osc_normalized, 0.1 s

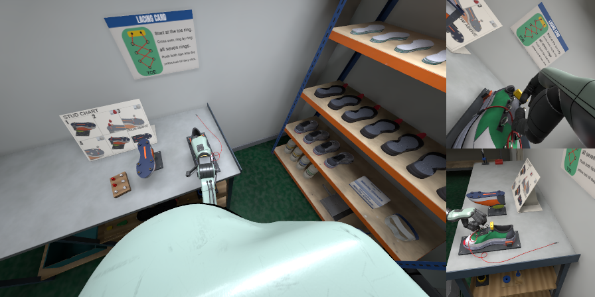R 618 -177 123, 53 -32 -79, 82 -5 57, 3, tips 22 40 129, 24 72 131, 7 52 89, -13 49 80. Base. Camera 94 -35 822, 51 -28 -81, -48 -88 0

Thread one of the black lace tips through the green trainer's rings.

[0.002, 0.009, -0.004, -0.015, 0.016, -0.014, 0.95, 0.000, 0.000, 0.000, 0.000, 0.000, 0.000, 0.000, 0.000, 0.000, 0.000, 0.000, 0.000, 0.000, 0.000, 0.000]
